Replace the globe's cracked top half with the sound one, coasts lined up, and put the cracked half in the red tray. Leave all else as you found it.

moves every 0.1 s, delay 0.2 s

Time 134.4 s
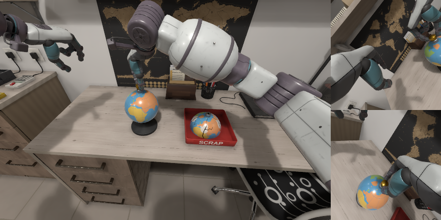C540 R471569378500600499461501592011t521535654i524579655m509555588e587557333 L410549381491590542452533419027t521475653i522409655m508446593e353573259

Rt491500500i509500500
Rt484505500i514495500
Rt484509500i515491500
Rt490510499i508491499
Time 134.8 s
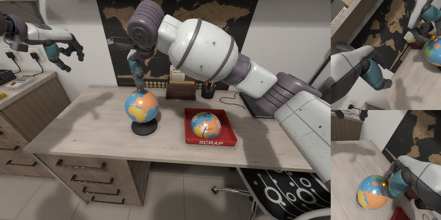C540 R471568378500600499461501592017t518531653i528583655m509555588e587557333 L410549381491590542452533419027t521475653i522409655m508446593e353573259

Rt500510500i501491499
Rt507511500i495490498
Rt509510499i493490497
Rt509505500i495493498
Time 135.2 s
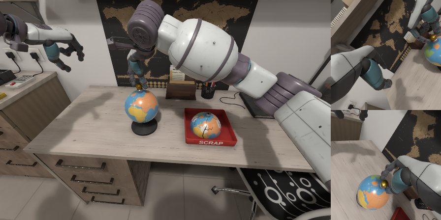C540 R471568378500600499461501592001t503542653i541572654m509555588e587557333 L410549381491590542452533419027t521475653i522409655m508446593e353573259

Rt509504500i495493498
Rt510504499i494494497
Rt511504499i493494497
Rt512505498i493494497
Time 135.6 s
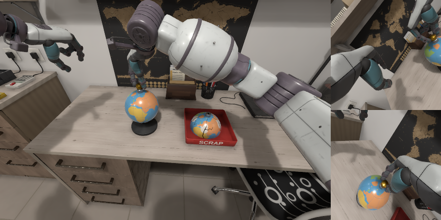C540 R471568378500600499461501592000t506543653i538572655m509555588e587557333 L410549381491590542452533419027t521475653i522409655m508446593e353573259

Rt513506498i493493497
Rt513508498i494492497
Rt511509497i495491497
Ri497490497
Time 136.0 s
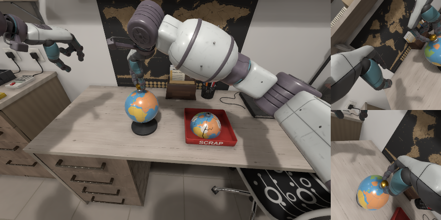C540 R471568378500600499461501592008t514537653i530577655m509555588e587557333 L410549381491590542452533419027t521475653i522409655m508446593e353573259

Rt502498499i497502499
Rt501495500i499505500
Rt499496500i501504500
Rt494498500i507501500
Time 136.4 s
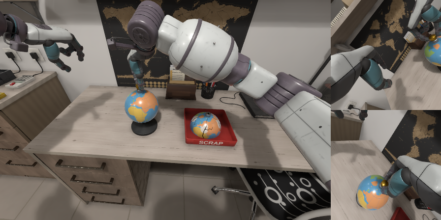C540 R471569378500600499461501592012t521535653i524579655m509555588e587557333 L410549381491590542452533419027t521475653i522409655m508446593e353573259

Rt487503500i513497500
Rt483508500i515493500
Rt487510500i511491500
Rt496510499i504491499
